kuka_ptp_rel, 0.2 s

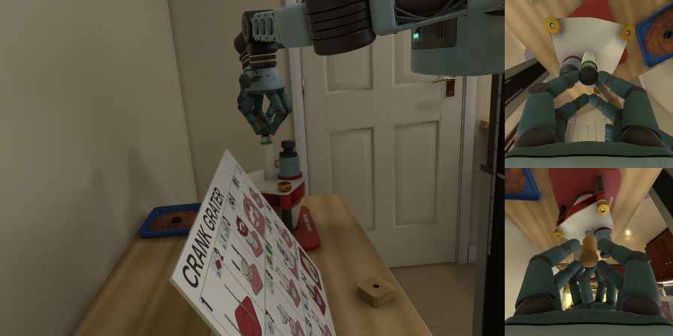R joints 82 60 -86 102 -68 69 33, 470 -165 272, -4 53 -85, -100 -6 0, 23, tips 18 -20 131, 19 20 131, -19 20 131, -19 -21 131. L joints 81 1 -82 76 -101 95 41, 454 -75 256, 0 0 -100, 84 -55 0, 21, tips 18 18 131, 19 -19 131, -19 -6 127, -19 6 127. Torso joints 809. Base. Camera 480 815 414, 2 -96 -27, -99 0 -10

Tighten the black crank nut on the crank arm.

R: PTP_REL {A1 -0.01, A2 -0.04, A3 0.00, A4 -0.07, A5 0.01, A6 0.01, A7 -0.02}
R: GRIP(23.4)
L: PTP_REL {A1 0.78, A2 1.86, A3 -1.15, A4 2.62, A5 1.18, A6 -0.69, A7 -23.91}
L: GRIP(5.6)
